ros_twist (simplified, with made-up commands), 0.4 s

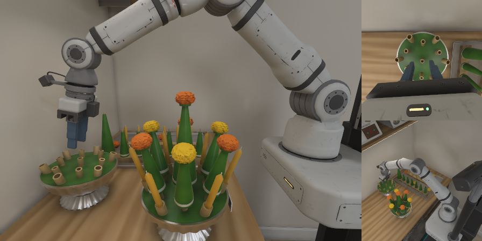R 739 92 973, 20 2 -98, 8 -100 0, 40. Base. Camera 441 547 1156, 3 -96 -26, -100 -4 0

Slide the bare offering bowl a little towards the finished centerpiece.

twist: {linear: {x: 0.002, y: -0.001, z: -0.006}, angular: {x: 0.00, y: 0.00, z: 0.00}}
gripper: {position: 0.040}
cmd_vel: {linear: {x: 0.000, y: 0.000}, angular: {z: 0.000}}
